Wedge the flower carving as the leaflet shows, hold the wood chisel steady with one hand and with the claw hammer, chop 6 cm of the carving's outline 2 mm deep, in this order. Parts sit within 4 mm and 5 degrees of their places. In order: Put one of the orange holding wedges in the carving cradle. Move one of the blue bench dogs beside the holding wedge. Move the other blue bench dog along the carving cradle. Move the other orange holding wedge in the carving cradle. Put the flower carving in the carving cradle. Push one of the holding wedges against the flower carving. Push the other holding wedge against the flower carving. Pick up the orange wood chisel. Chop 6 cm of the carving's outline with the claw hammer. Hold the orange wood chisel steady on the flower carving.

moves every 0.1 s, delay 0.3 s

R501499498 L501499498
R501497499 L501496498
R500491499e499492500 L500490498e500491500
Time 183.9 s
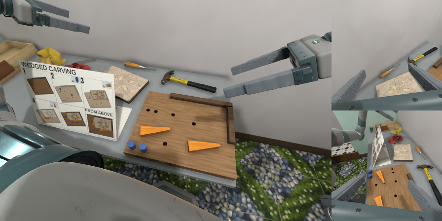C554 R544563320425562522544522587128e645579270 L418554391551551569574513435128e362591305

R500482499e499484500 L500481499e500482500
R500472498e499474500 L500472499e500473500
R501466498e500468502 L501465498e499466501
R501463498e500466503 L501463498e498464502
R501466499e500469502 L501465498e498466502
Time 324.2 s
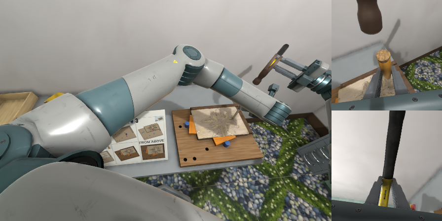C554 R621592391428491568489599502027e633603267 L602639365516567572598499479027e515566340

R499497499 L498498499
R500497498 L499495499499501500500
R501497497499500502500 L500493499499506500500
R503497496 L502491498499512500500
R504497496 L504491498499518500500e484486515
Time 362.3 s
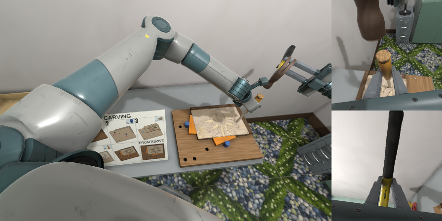C554 R628590384428489568486599501027e634605263 L611639358566571524535499406026e491553356

R498565499497500480500
R501620498495500463500 L498502499
R503558496497500482500
R503446495500500517500
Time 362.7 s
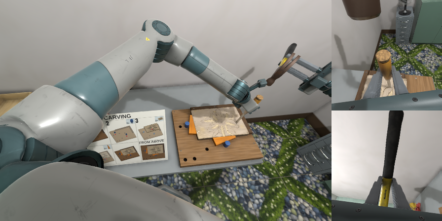C554 R628596385427495568493600501027e635605264 L612640358567570524535499406026e491555356

R498404496504499526500
R496433500504500517500
R496539500500500486500
R499615499497500464500
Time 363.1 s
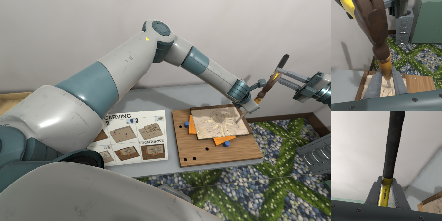C554 R629591384428490569486599500027e635604263 L612640358567571524535499406026e491555356

R502556497498500482500e496500506
R503445495500499517500
R498403496504499528500
R495432500504499518500
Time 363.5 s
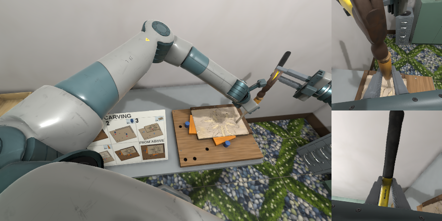C554 R629609384428504569503600497030e635605264 L612641358567570524535499406027e491556356

R494539500499500487500
R498615499496500464500
R502556497498500482500
R504445495500499517500
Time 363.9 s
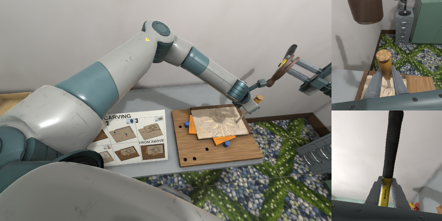C554 R628597385428495569494600501027e635604264 L612641358567570524535499406026e491556356

R498404496504499527500
R495433499505499516500
R494539500500500486500
R498614499497500463500
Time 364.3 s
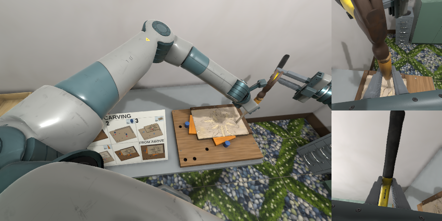C554 R629591384428490569486599500027e635604263 L612641358567571524535499406026e491555356

R502555497498500482500e497500505
R503445495500499517500
R498404496505499528500
R495431499505499518500
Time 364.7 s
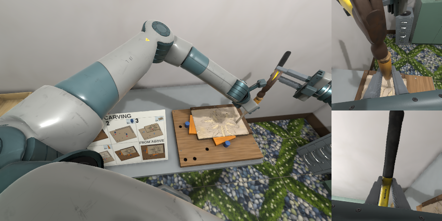C554 R629610385428506569507600498032e635604264 L612641358567570524535499406027e491556356

R495539500500500487500
R498614499497500464500
R502556497498500483500
R503447495500499517500
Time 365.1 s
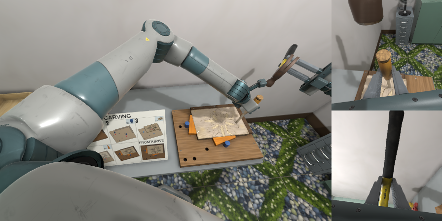C554 R629591384428491568489599501027e635604264 L612640358567570524535499406026e491555356

R499416495504499523500
R496441498504500514500
R494483499
hold
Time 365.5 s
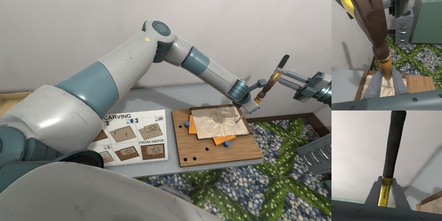C554 R629595384428494569491600500027e635604263 L612640358567571524535499406026e491555356

hold
R498498500
R498498499499499502500
hold
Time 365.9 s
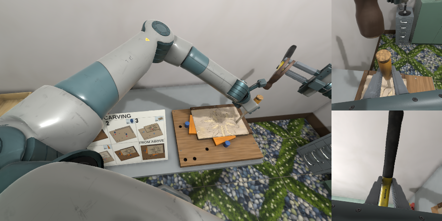C554 R629592384428491569489599502027e635604263 L612640358567570524535499406026e491555356

R498497499499500502500
R497490499499500504500
R497478498499500508500
R497515497498500496500
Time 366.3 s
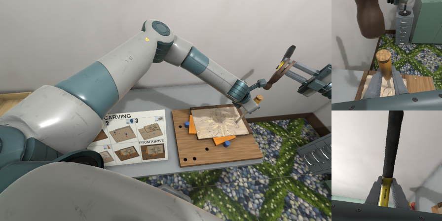C554 R629592384427490568488599502027e635604264 L612640358567570524535499406026e491555356

R499594497496501470500e495504503
R501594495496500470500
R502496495499500502500
R499419495501498524500
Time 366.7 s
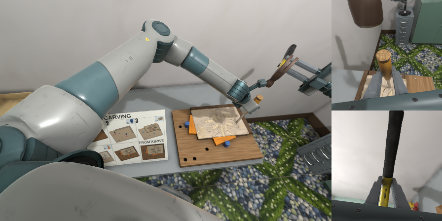C554 R628597384427495569494600500027e636605263 L612641358567570524535499406026e491555356

R497407500504499526500
R496482502501499503500
R497593501497500471500
R500597498
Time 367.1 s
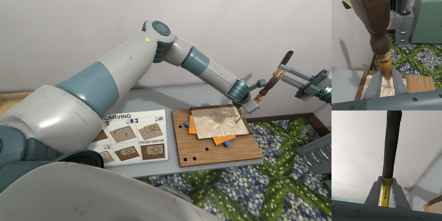C554 R629591383428489569486599501027e635605262 L612641358567571524535499406026e491555356

R503497496500500500500
R500417495502499524500
R496406498504499526500 L498502501
R494482500501499504500e496498509
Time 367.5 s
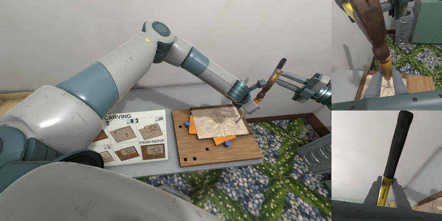C554 R629605384428500569499600498027e635605263 L612641358567571524535499406026e491555356

R496592500497499471500
R500597498497499470500
R503497496500500501500
R500417495502499525500
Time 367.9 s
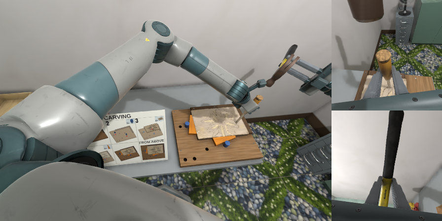C554 R629603384427501569501600500027e635605264 L612641358567570524535499406027e491556356

R496407498504500526500
R494482500501499504500
R496593500497500471500
R500597497497499470500
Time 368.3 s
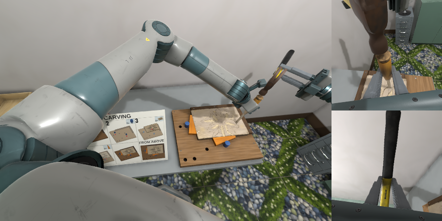C554 R629589384428488569484599501027e635604263 L612641358567570524535499406026e491555356

R503497495500500501500
R501416495502499525500e501496503
R496405498504500526500e499499504
R494482500501499503500
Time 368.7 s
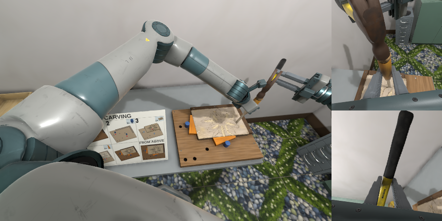C554 R629605384427500569499600498027e635605264 L612641358567570524535499406026e491555356

R495593500497500470500
R500598498497500469500
R503497496500500501500
R501423494502499523500
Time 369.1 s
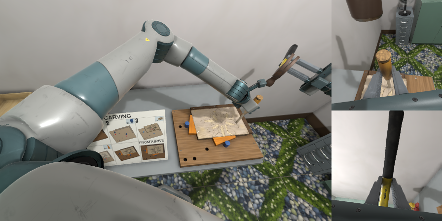C554 R629596384428495569493600500027e635605264 L612641358567570524535499406026e491556356

R497424497504499521500
R495463499502499509500
R495495500
hold
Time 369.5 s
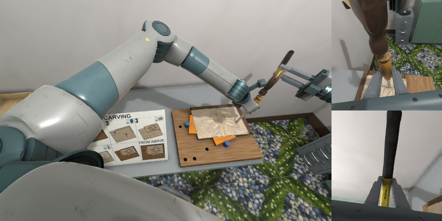C554 R629591383428490569487599501027e635605263 L612641358567570524535499406026e491555356

R498499500
hold
hold
R497485500499500505500
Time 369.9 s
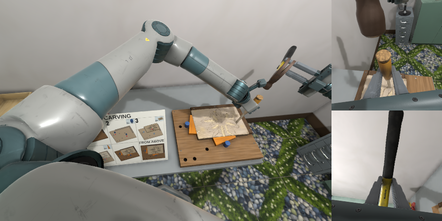C554 R629592384428490568488599502027e635605263 L612641358567570524535499406026e491555356

R496487500
R497551499497500484500
R500611497496500465500
R502554495498500483500e498500503
R503445495500500517500e500497503
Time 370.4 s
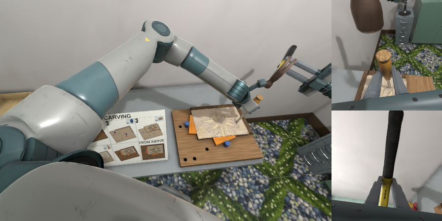C554 R628592384428491568488599501027e635604263 L612641358567570524535499406026e491555356

R498403496505499528500
R496432500504499518500
R495539500499499487500
R498615499496500464500
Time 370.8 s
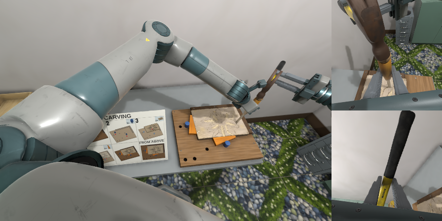C554 R629600384428497569495600498028e635605263 L612641358567571524535499406026e491555356

R501556497498500483500
R503445495501500517500
R498405495505499526500
R495432499505499517500
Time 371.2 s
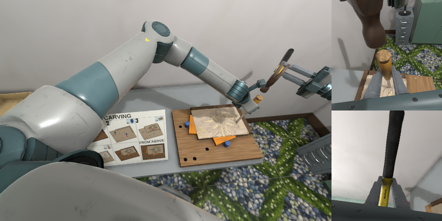C554 R629607384428504569505600500029e635605264 L612641358567570524535499406027e491556356

R495539500499499487500
R498615499496499464500
R501556497498500482500e497500504
R503445495500500517500e500498503
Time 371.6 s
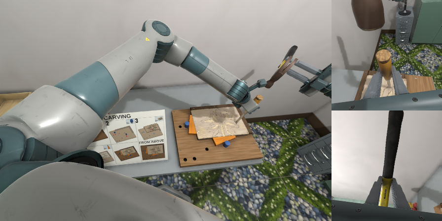C554 R629591384428490569487599501027e635604263 L612641358567570524535499406026e491556356

R498403496504500527500
R495432499504500518500
R495539500499499487500
R498615499496499465500
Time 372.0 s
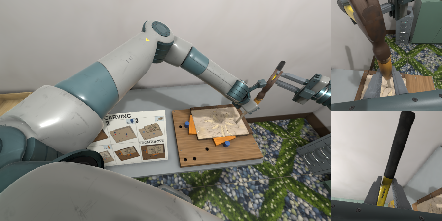C554 R629600384428497569495600498027e635605263 L612641358567571524535499406026e491555356

R501555497498499483500
R503445495500500518500
R498402495505500528500
R495432499505500519500
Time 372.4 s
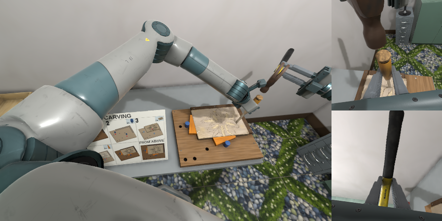C554 R629610384428506569506600497031e635605264 L612641358567570524535499406026e491556356

R495539500500499487500
R498615499497499465500
R502555497498500483500e497499505
R503447495500500517500e500497503
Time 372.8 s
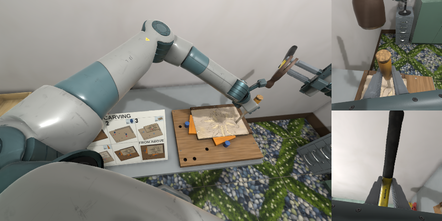C554 R629589384428489569485599501027e635605263 L612641358567570524535499406026e491555356

R498416495503499522500e501497502
R495442498503499514500e499496506
R494484499501499504500
hold
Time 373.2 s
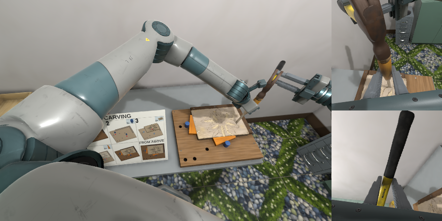C554 R630600383428497569494600499028e635605263 L612641358567571524535499406026e491555356

hold
R498498500
hold
hold
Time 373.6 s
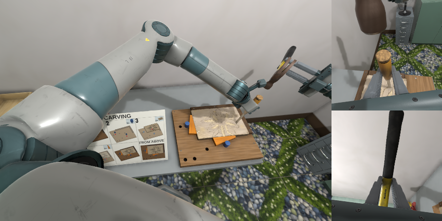C554 R629592383428490568488599501027e635605263 L612641358567570524535499406026e491555356

R496485500500500505500
R496487500
R497552500497500484500
R500611497494500465500
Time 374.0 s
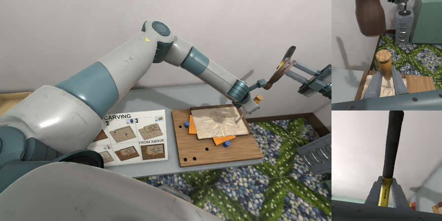C554 R629591384428490568487599501027e634605263 L612641358567570524535499406026e491555356

R502554495497500483500
R503445494501500516500
R498405496505500526500
R496432500505500517500
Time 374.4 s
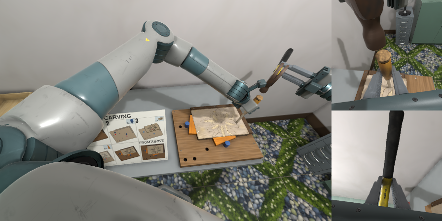C554 R629608384427504569505600499030e635605264 L612641358567570524535499406027e491556356

R496539501499499487500
R499614499496499465500
R502556497497499483500e497498506
R503445495501500517500e500498503
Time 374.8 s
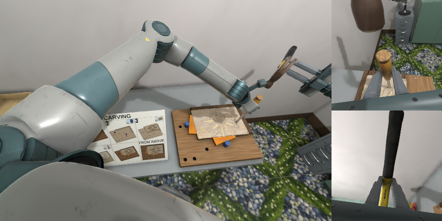C554 R629591384428491569488599501027e635605263 L612641358567570524535499406026e491556356

R498403496505500527500e499499504
R495432499505500517500
R494539500499499487500
R498615499495499465500
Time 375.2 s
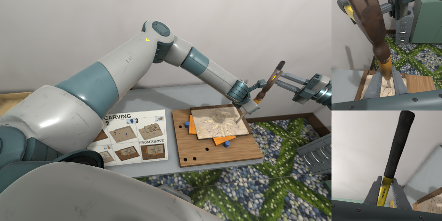C554 R629594383428493569490600500027e635605263 L611641358567571524535499406026e491555356

R501556497497500483500
R503445495501500517500
R498404496505499526500
R495431499505499517500
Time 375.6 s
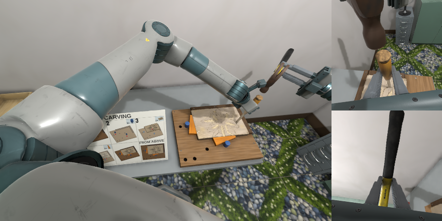C554 R629610384428505569504600497031e634605264 L612641358567570524535499406026e491556356

R495539500499499487500
R498615499495500465500
R502556497497500483500e498500504
R503445495501500517500e500497503
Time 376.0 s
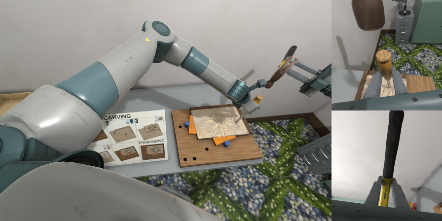C554 R629589384428489568485599501027e635604263 L612641358567570524535499406026e491556356

R498404495505499526500e499498504
R495432499505499517500
R494539500499499487500
R498615499495499465500
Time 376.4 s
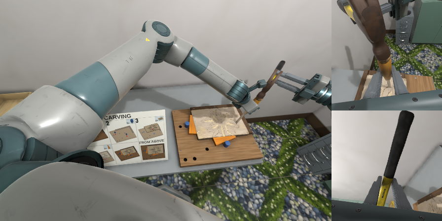C554 R629594383428493569490599500027e635605263 L611641358567571524535499406026e491555356

R502556497497500482500
R503447495500500516500
R498416495505500522500
R495442499505500514500
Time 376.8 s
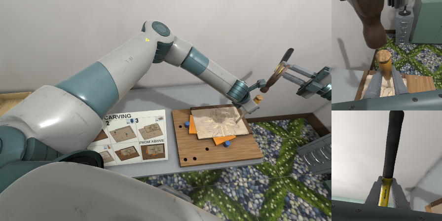C554 R629607384428503569504600500029e634605264 L612641358567570524534499406027e491555356

R494484499
hold
R498499500500499501500
hold
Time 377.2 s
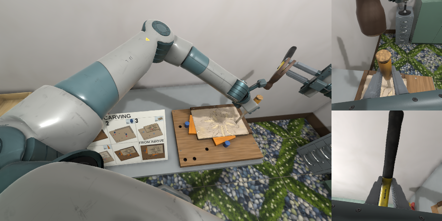C554 R629591383428490569487599501027e635605263 L612641358567570524535499406026e491556356

hold
hold
hold
L498500499
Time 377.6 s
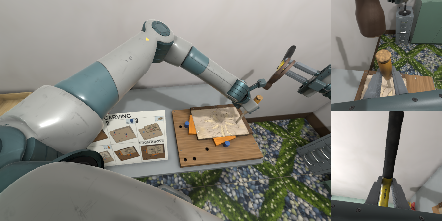C554 R629592383427490568488599502027e635605263 L611641358567571524535499406026e491555356

R499498498 L498497499
R499497497 L498494499500497500500e505496498
R500497495 L499491498500494500500
R499496494 L500490496500489500500
R500497494 L500491494500486500500
L500494495500486500500
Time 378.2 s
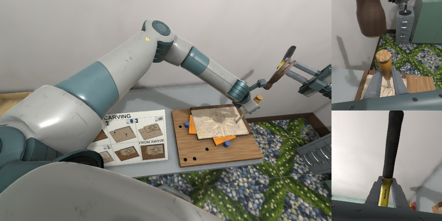C554 R629592383427490568488599501027e635605262 L611639358566571526538499408026e491554355

R499497497 L500496497500489500500
L499497498
hold
hold
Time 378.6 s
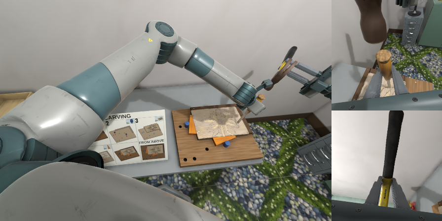C554 R629592382427490568488599501027e635605262 L612638357561571535550499414026e495556354

hold
hold
hold
R498493499500500502500 L499502499
R498489499500500504500 L499506499
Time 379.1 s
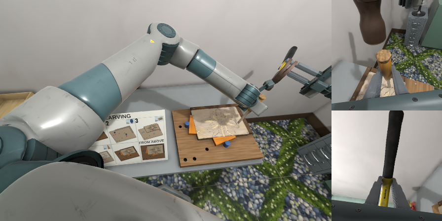C554 R629592382427490568488599501027e635605262 L612638356561571536552499414026e495556354

R497485499500500505500 L499509499e505507497
R497484499500500505500 L499509499
R497484499500500505500 L498506499
R497497499499500501500
R498566500496501480500e497501505
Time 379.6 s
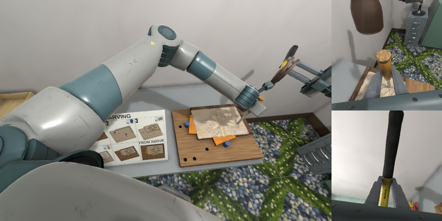C554 R629589382428487568485599502027e635605262 L612641356561571536552499414026e496558353

R501621499494501462500e496503504
R502558497496500480500e500499502
R501447496500500512500e504494503 L499502499
R497405496504499523500
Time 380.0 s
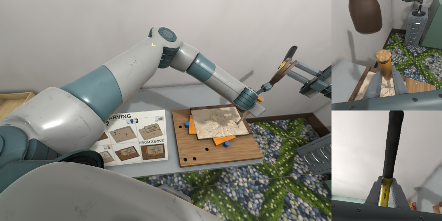C554 R630607383428503569505600500030e635606262 L612641356561571536551499414027e496559354

R496432499505499518500
R496539500499499490500
R499615499495499467500
R501556498497500481500
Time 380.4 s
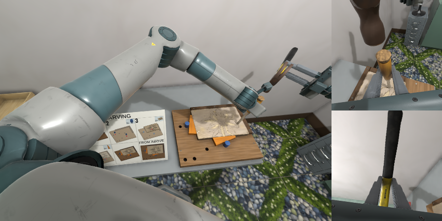C554 R630589382428490569487599501027e636605262 L612641357561571536552499414026e496558353

R502446496500500512500
R497404495505499524500
R496431498
R495539500500499491500
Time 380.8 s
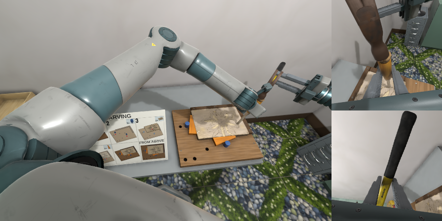C554 R630600382428500569498600498027e635605262 L612641357561571536552499414026e496558353

R499615500496500467500e492506507
R501557498497500481500e498500503
R501446496500500513500e503494502
R497404495505499524500e502494503
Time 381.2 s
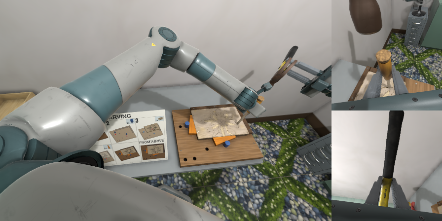C554 R630607383428504569505600500030e636605262 L612641356561571536552499414026e496558353

R496431498
R496538499499499491500
R498615499495499468500
R501556498497500481500
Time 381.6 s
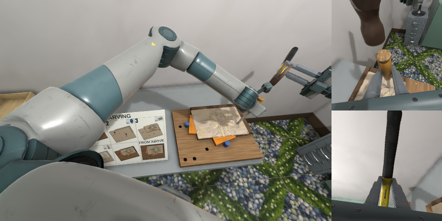C554 R630589382428491569488599501027e636605262 L612641357561571536552499414026e496558353

R501446496500500512500
R497405495504499524500
R496432498e497499507
R496538500499499491500e492502509
